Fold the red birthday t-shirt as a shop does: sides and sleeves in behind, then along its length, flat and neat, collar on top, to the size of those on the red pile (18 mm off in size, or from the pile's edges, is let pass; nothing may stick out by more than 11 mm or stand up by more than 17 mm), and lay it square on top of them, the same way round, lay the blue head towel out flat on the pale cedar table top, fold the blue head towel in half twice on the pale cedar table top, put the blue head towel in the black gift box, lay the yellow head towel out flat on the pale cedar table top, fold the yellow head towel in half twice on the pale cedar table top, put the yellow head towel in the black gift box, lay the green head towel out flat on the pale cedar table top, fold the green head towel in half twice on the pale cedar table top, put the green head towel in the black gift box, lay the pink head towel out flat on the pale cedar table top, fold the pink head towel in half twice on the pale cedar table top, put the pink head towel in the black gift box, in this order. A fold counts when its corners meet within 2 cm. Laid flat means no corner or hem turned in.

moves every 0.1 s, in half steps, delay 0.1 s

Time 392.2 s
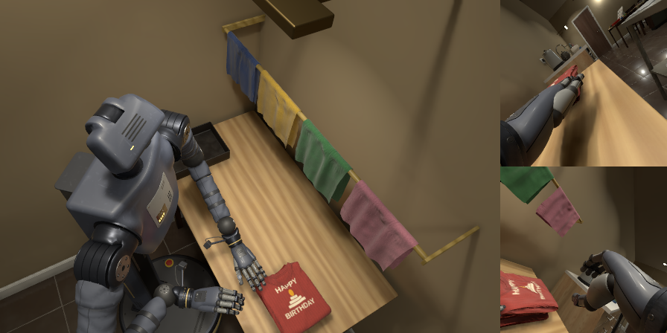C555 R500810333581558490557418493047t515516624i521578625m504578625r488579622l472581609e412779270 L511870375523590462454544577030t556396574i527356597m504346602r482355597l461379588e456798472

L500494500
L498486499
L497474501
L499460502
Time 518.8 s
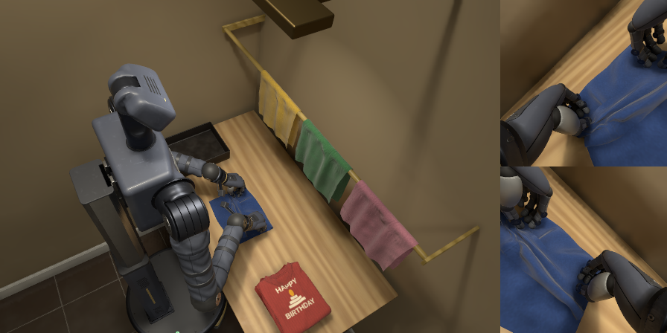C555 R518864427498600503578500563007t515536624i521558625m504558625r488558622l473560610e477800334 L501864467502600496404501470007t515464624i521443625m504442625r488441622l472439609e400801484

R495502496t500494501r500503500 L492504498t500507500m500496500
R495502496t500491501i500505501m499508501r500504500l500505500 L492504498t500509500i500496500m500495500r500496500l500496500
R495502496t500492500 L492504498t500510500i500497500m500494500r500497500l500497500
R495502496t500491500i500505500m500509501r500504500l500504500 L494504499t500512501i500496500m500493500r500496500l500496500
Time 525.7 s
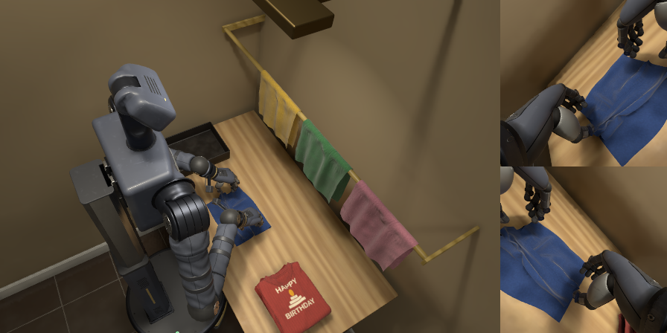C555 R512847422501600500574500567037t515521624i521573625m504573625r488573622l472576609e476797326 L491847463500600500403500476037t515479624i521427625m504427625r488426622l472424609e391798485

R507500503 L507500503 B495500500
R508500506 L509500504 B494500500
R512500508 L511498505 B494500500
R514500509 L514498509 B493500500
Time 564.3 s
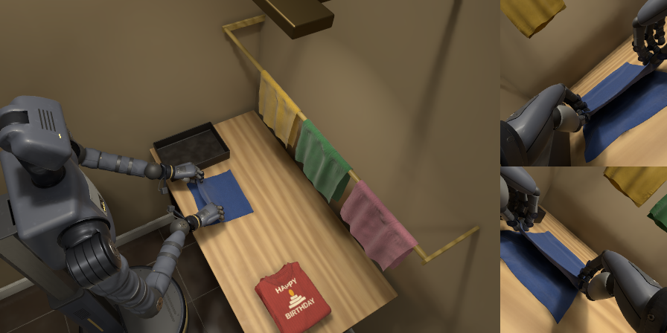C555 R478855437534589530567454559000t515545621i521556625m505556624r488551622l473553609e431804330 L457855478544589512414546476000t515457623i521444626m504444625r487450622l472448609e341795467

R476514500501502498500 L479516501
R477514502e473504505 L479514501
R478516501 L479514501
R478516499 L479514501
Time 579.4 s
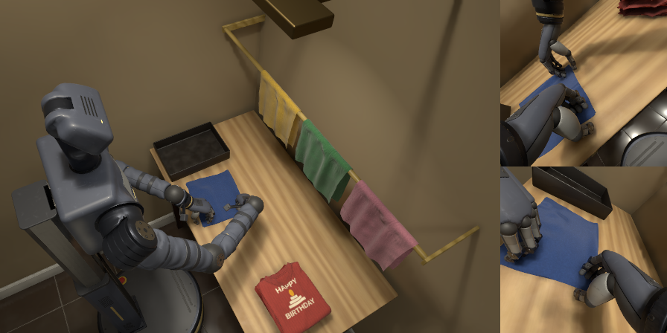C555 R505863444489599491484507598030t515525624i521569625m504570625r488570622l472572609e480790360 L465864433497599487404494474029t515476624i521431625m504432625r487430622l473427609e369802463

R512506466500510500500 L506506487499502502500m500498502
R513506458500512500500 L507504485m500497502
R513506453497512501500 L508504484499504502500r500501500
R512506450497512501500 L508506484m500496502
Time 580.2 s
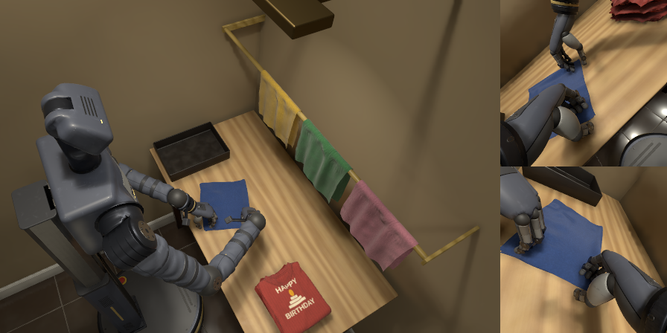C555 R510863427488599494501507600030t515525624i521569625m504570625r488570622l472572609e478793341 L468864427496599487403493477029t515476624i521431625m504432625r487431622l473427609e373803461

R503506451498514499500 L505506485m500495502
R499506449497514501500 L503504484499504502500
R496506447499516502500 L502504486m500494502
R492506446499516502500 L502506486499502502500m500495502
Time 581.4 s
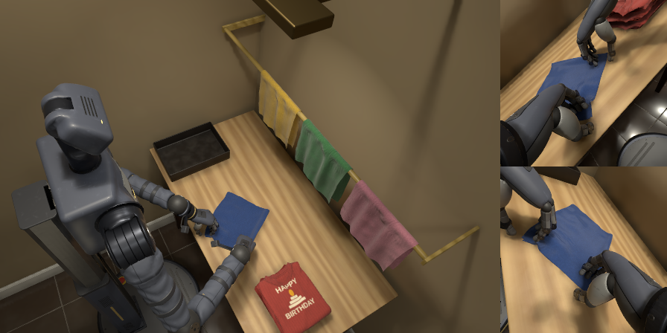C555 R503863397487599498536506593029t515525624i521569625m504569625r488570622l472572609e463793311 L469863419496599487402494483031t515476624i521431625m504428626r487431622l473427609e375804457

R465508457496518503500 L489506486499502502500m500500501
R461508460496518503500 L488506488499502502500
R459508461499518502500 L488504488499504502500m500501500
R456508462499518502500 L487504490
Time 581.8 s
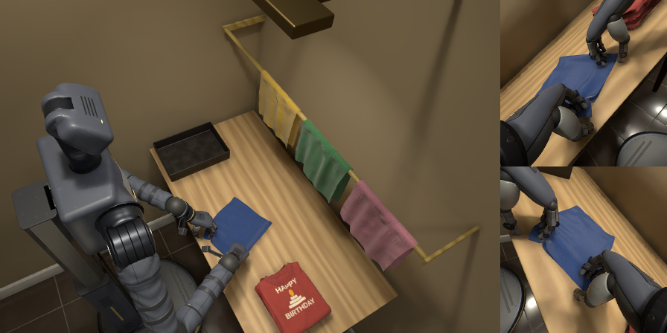C555 R496863389486599500548506588029t515525624i521569625m504569625r488570622l472572609e454792303 L467863417496599487401494485030t515476624i521431625m504429626r487431622l473427609e374804456

R455506464497518501500 L485506489
R453506467496518503500m500500502 L485504489m500501500
R454506470498518504500 L484504488499502502500
R459508474499516502500 L485506491
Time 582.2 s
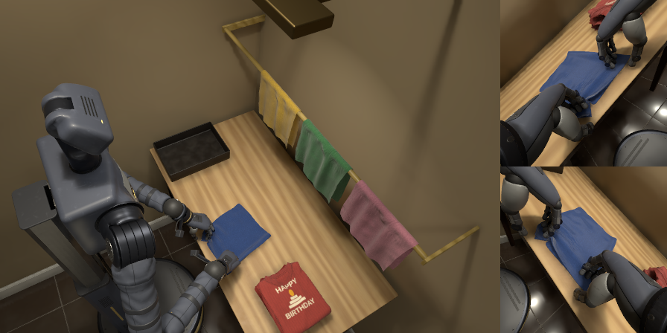C555 R486863382486599503560506580029t515525624i521569625m504569626r488570622l472572609e438791296 L464864414495599487401493486030t515476624i521431625m504430625r487431622l473427609e372804455

R465508479497514501500 L487506494500502500500i500499500m500501500
R472508485497510501500m500501500 L491506496
R481508489 L493506497r500499500
R490506493498502504500
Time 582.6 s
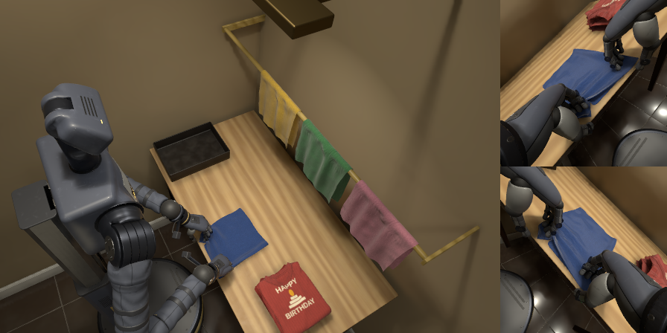C555 R481863379487599503566506575029t515525624i521569625m504570626r488570622l472572609e431790295 L463864413496599487401494487030t515476624i521431625m504430625r487430622l473427609e370804455

Lm500501501
Lr501500500
Li500498501
Rm500499500 L495506502501506503500
L494506504501518503500
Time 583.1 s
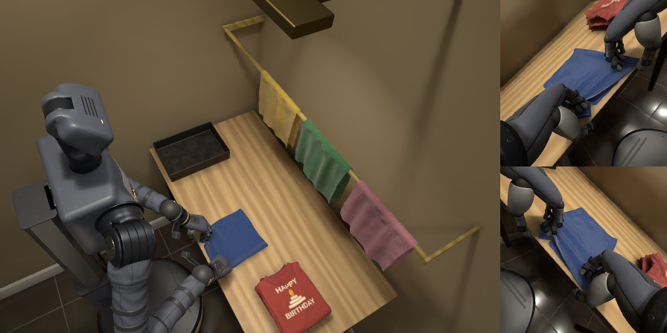C555 R480863379487599503566506575030t515525624i521569625m504570626r488570622l472572609e430790295 L462864413496599487401494487029t515476624i521431625m504431625r488430622l473427609e370804455

R498506499 L495506506499524502500r499500500
L495506506499526502500
L495506506499528502500
L494506508501528503500
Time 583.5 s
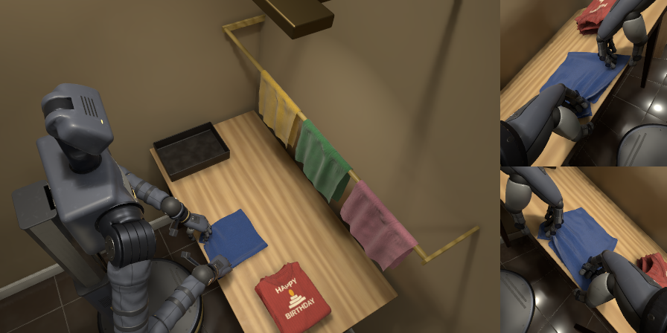C555 R480863379486599503566507575029t515525624i521569625m504569625r488570622l472572609e430790295 L462864413494599488400494502030t515476624i521430626m504431626r487430622l473427609e372803461

L494506508501528503500i500500499
L496506509499528502500
Rm499500501 L496506509499528502500
L496506509501528503500
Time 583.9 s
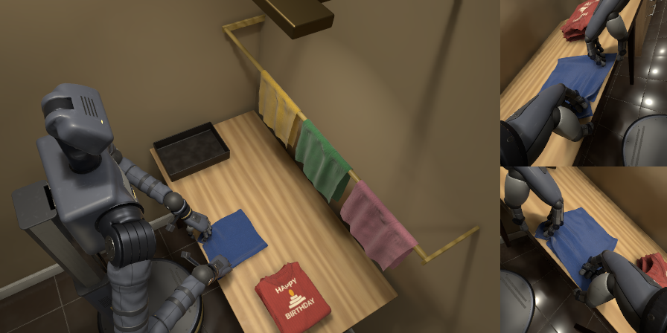C555 R480863379486599503566507575029t515525624i521569625m504569625r488570622l472572609e430790295 L461864415491599490403494525029t515476624i521430625m504431626r487430622l473427609e378800472

L497506507501528503500m500499500
L497506507499526502500
L498504508499526502500
Rm500501501 L498504510501528503500
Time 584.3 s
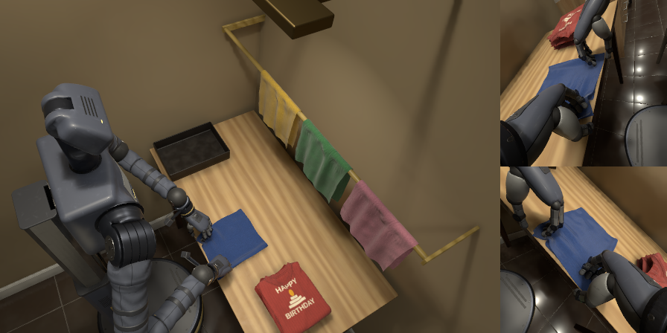C555 R480863379486599503566507575029t515525624i521569625m504569625r488570622l472572609e430790295 L461864416490599492409494541030t515476624i521430625m504431625r487430622l473427609e382797477

L498506508501528503500
L498506508499528502500i500501500
L498504508499528502500
L498504508502528501500
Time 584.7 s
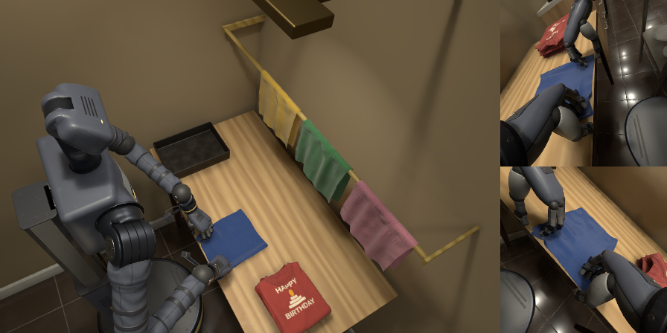C555 R480863379486599503566507575029t515525624i521569625m504569625r488570622l472572609e430790295 L461864417488599494421494561030t515476624i521431625m504431625r487430621l473427609e390793485

L499504506502522501500
Rm500502501
L498504504499502502500
hold
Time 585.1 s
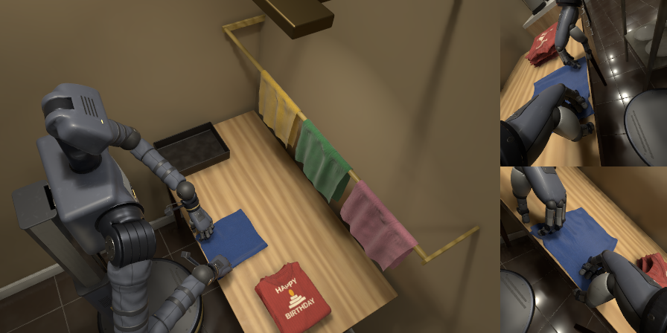C555 R480863379486599503566507575029t515525624i521569625m504569625r488570622l472572609e430790295 L461864418487599496429493570029t515476624i521431625m504431625r487430621l473427609e393791487

hold
hold
R498500499 L499500502m499499501
R498494499 L499494502
R498490499500502500500 L499488502500498500500
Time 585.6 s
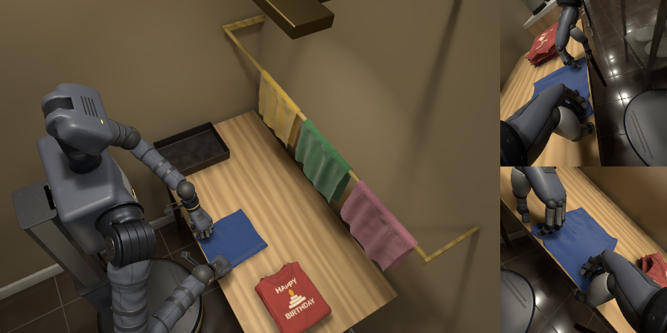C555 R480863379486599503566507575030t515525624i521569625m504570626r488570622l472572609e430790295 L461863418487599496429493570030t515476624i521431625m504430625r487430622l473427609e393791487

R498488499501502498500 L499484502501494498500
R498490499503502495500m500499499 L498488499500486496500m501501499
R499494497504502491500 L498494499499476493500
R498498495505502489500 L496496498498472490500
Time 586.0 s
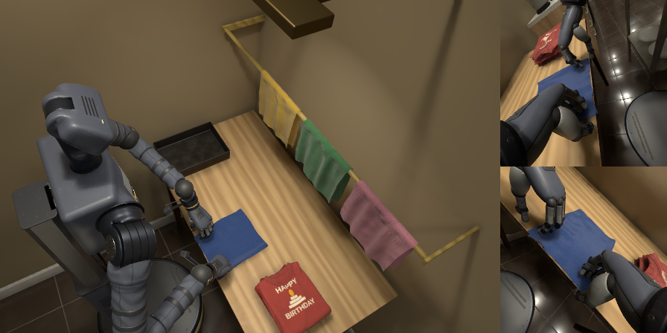C555 R480861379489599504567504574030t515525624i521569625m504570626r488570622l472572609e427789294 L461861419489599495424495564030t515476624i521431625m504430625r487430622l473427609e388792486

R498500495505502489500 L496496498499470488500
R498500495505504489500 L497496496501470489500
R498500495505504489500t500499500 L498498495501472489500t500501500i500499500
R499500493505504489500 L498498495499472488500
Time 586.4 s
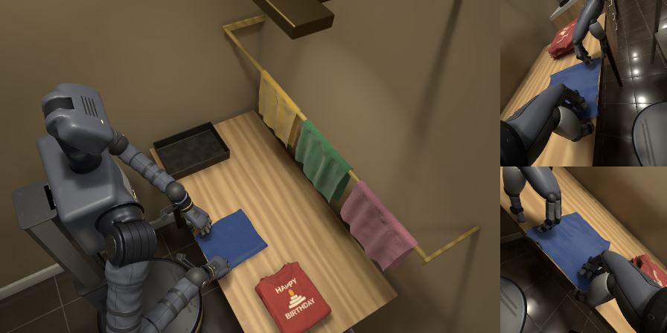C555 R480861378497600508569496572029t515525624i521569625m504569625r488570622l472572609e421788294 L460860418498600493411502546029t515476624i521431625m504431625r487430622l473427609e377796479

R499500493504502491500 L498498495499472488500
R498500495505502489500 L499500493501472489500
R500500496505504489500 L499500493501470489500
R499500497505504489500 L498500495501470489500
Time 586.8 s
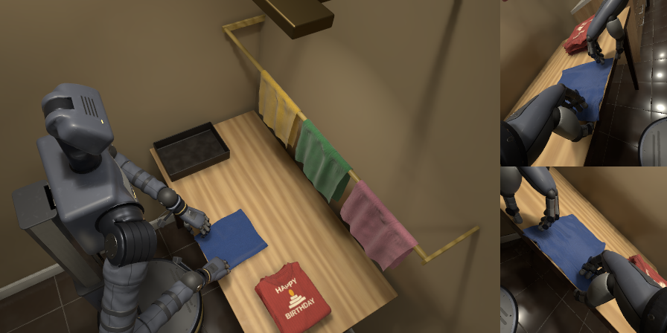C555 R480861376505599512570488571030t515524625i521569625m504570625r488570622l472572609e416787294 L461860417508599493404509527031t515476624i521430625m504431625r487430622l473427609e366800468

R496500498505504489500i500501500 L498500495501472489500
R499502497508504488500 L498502495500474485500
R498504499510504487500 L498504495502474481500
R498504499510504487500 L499506493504474482500
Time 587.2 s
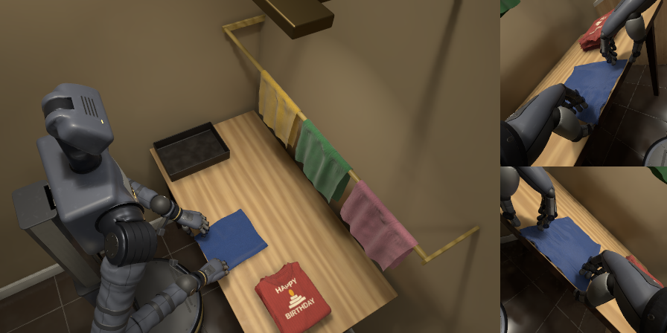C555 R480861376512598516571480568031t515524625i521570625m504570625r488570622l472572609e411786296 L461860416517598495402517509031t515476624i521430625m504431625r487430622l473427609e358801457

R498506499509504486500m500501500r500501500 L499508493504476482500m500499500r500499500e462492405
R498508499509504486500 L499510493504476482500e470488409
R497508501509502486500 L499510493504476482500e478486410
R497508501508502488500 L499510493505478485500e488488426
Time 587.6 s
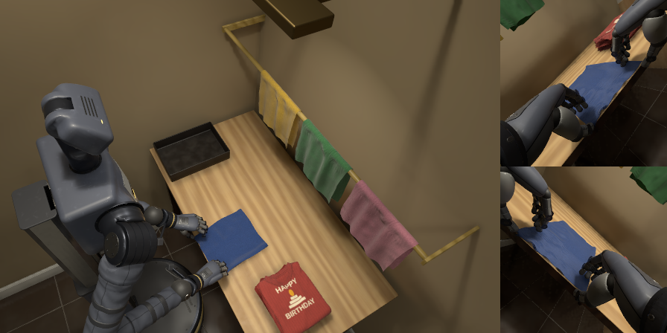C555 R480862376522595522570469564031t515524625i521570625m504570625r488571622l472572609e405786299 L461861415530595501405530492031t515476624i521430625m504430625r487429622l473427609e350800437

R500506500507502490500 L499508493504482486500e498492453
R500506500506502492500 L500506496503486488500e503496479
R500504500505502494500 L500504496502490492500
L503502499
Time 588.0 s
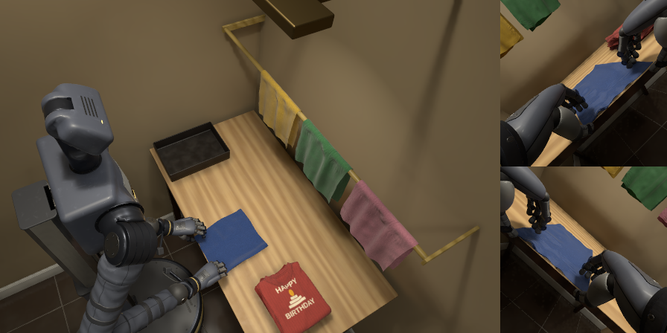C555 R480863376530591527568459561031t515524624i521570625m504570625r488571622l472572609e402786302 L461863413540591509411541479031t515476624i521430625m504430625r487429622l473427609e349798426

hold
hold
hold
R499502502 L498502499e501504512
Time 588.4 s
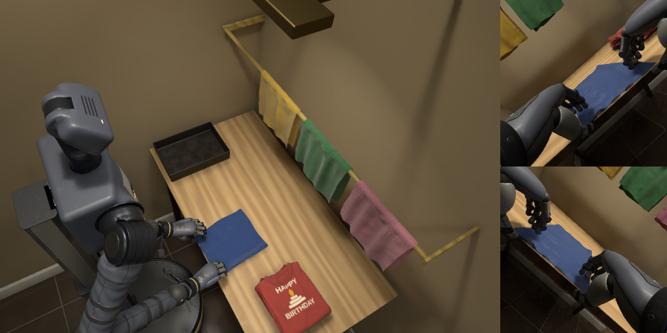C555 R480863376531591528568458561031t515524624i521570625m504570625r488571622l472572609e402786302 L461863413540591509412541478031t515476624i521430625m504430625r487429622l473427609e349798426

R499504502 L497504501e504506520
R500508500 L497508501e505506522
R499510497 L500508500501500498500e507506519
R499510497 L498510499e505504513
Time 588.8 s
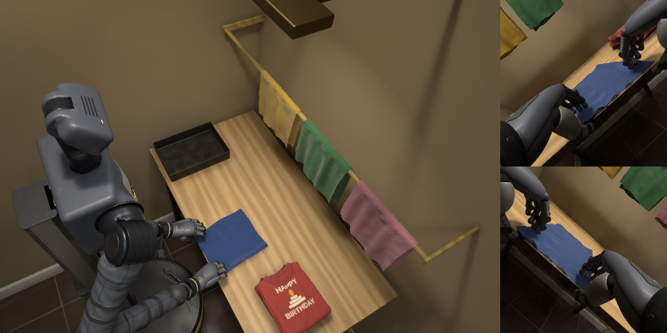C555 R480864376531591528568458561031t515524624i521570625m504570625r488571622l472572609e402787302 L461864413541591510412542478031t515476624i521430625m504430625r487429622l473427609e350799429

R500508500 L498510499
R500508500 L498508499
R500506500 L498506499
hold
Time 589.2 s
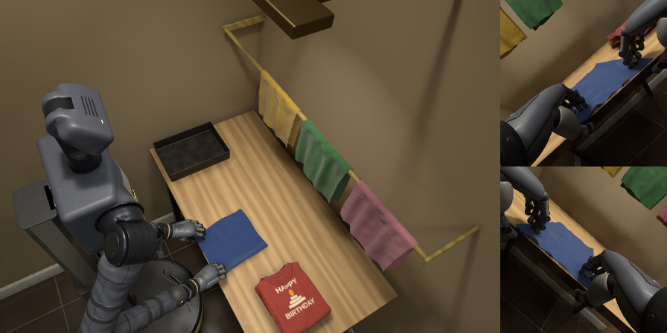C555 R480866376531591528568458561031t515524624i521570625m504571625r488571622l472572609e402787303 L460866413541591510412542478031t515476624i521430625m504430625r487429622l473427609e351800431

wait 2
R500502500
L500502500
R500504500
L500502500
R500504500 L500502500
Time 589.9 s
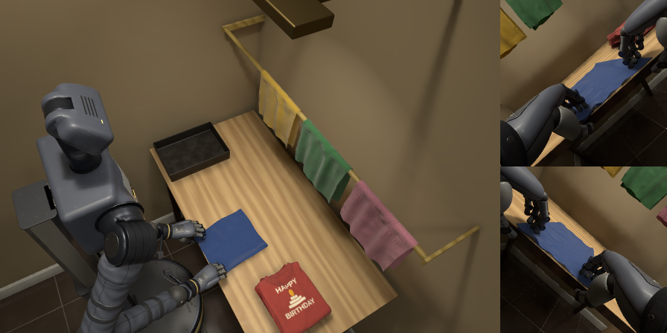C555 R480867376531591528568458561031t515524624i521570625m504571625r488571622l472572609e402787303 L460867413541591510412542478031t515476624i521430625m504430625r487429622l473427609e351800431

hold
L502504501
Rm500499501
Lm500500501
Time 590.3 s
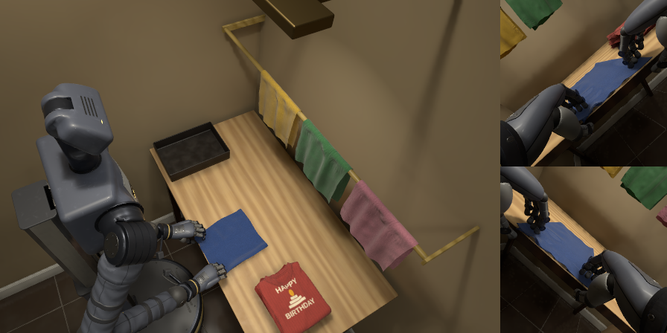C555 R480866376532591528567458560031t515524624i521570625m504570625r488571622l472572609e402787303 L461867413541590510412543478031t515476624i521430625m504430625r487429622l473427609e352800431

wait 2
Lm499500501
Rt500501500m500499500r500497500l500497500 Li500499500r500503500l500502500
R498504499i500499500m500498500r500498500l500499500 L498502499t500495499i500501500m500501500r500506500l500505500
R496504498t500502500i500497500m500497500r500497500l500498500 L496502498t500497500i500502500m500503500r500503500l500502500
R495504497t500505499m500498499r500495500l500496500 L496502498t500497500i500501500m500501500r500503500l500503500
R495504497t500503500i500497500m500496500r500497500l500497500 L495502497t500494499i500503500m500504499r500502500l500502500
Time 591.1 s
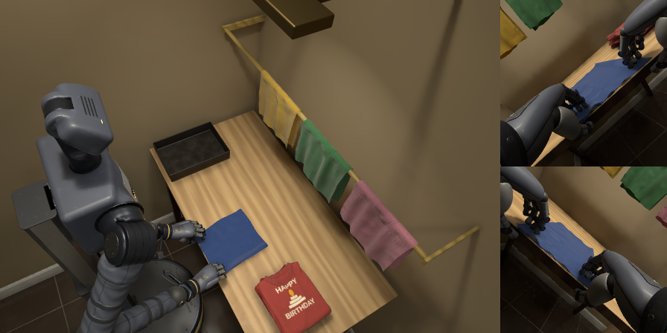C555 R480866376532591528567458560030t515525624i521569625m504570626r488569622l472571610e402787303 L460867413541590510412543478028t515473624i521431625m504430625r487433622l473431609e351800431

R493502497t500503499m500498499r500496500l500496500 L495502497t500501500i500499500m500501499l500503500
R493502497t501507498i500495498m500496499l500497500 L495500497t500496499i500502500m500503499r500502500
R495502497t500499501i500498500m500497500l500498500 L495500497t500500501i500502500m500503500
R495502497t500502500i500497500m500498500r500498500l500498500 L495500497t500498501i500504501m500504501r500502500l500502500
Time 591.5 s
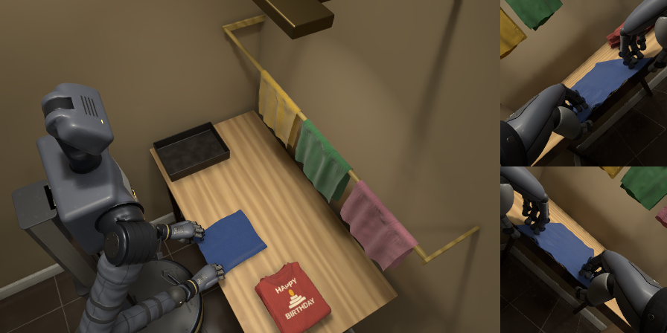C555 R479866376532591528568458560021t516531623i521566625m504568625r488564622l472566610e401787303 L459867412541591510412542478024t515471623i521432625m504431625r487436622l473434609e350800431

R495502497t499498501i500499500m500497500r500499500l500499500 L496500498i500504500m500504500
R493502497t500503500i500495500m500494500r500498500l500498500 L496500498t500497500i500505500m501506500r500502500l500503500
R493502497i500495500 L495500496m501507499
R495502497m500494500 Lt500499500i500501500m500501500r500503500l500503500
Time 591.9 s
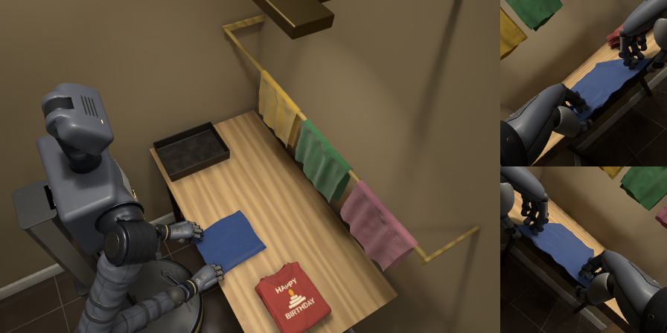C555 R478866375532591528568458560021t515530624i521565625m504567626r488562622l472564610e401786303 L459866412541591510412542478019t515469624i521436625m504433626r487438622l473436609e350799431

Rt500503499i500498499m501497499r500497500l500497500 L496502498t500492498i500504499m500503499r500504500l500503500
R496504498t501510497i500494498m501496498r500496500l500496500 Lt501486496i500507498m500504498l500503500
Rt501516495i499491497m501494497 Lt501484494i499509497m500506498
hold
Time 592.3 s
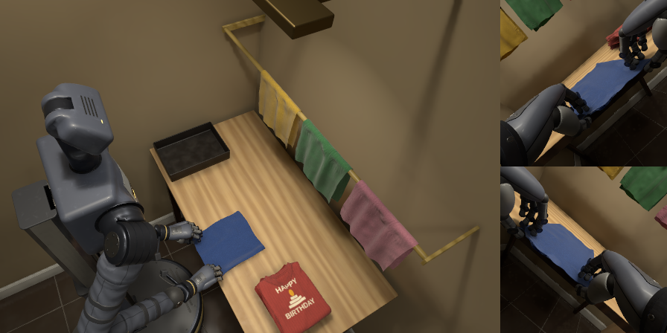C555 R477866375532591528568458560010t516537623i521561625m504563625r488558622l472560610e400786303 L458866411541591510412542478005t516459622i521441625m504437625r487442622l472440609e350799431

Rm500496499 Lt500494498r500501500l500501500
Lt500496499i500505499
Rt500503499r500499500 Lt500497499
Rt501504498l501499500 Lt500495498i500506498
R497506496t501505498i500493498m500497499 L498502499t500494498i500507498m500504499r500501500l500501500
hold
